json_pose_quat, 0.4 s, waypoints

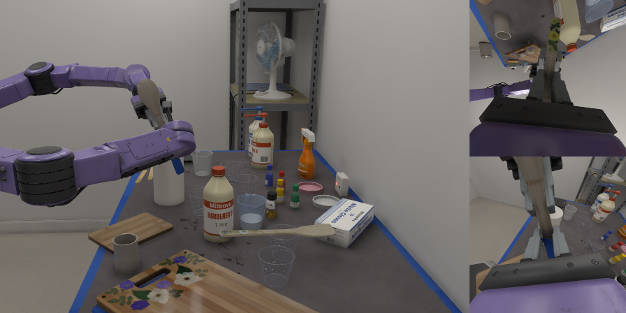R 583 -187 1064, 30 90 -30, 93 -21 31, 23. L 573 -159 1111, -1 -84 -54, 93 -21 31, 19. Camera 97 -1255 1391, 53 79 -30, 84 -55 1
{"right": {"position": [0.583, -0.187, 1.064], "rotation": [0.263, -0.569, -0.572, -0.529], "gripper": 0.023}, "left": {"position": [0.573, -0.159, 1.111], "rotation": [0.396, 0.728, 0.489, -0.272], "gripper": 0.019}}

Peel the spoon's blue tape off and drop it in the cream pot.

{"right": {"position": [0.580, -0.209, 1.059], "rotation": [0.300, -0.534, -0.552, -0.566], "gripper": 0.013}, "left": {"position": [0.572, -0.159, 1.112], "rotation": [0.397, 0.727, 0.489, -0.274], "gripper": 0.000}}
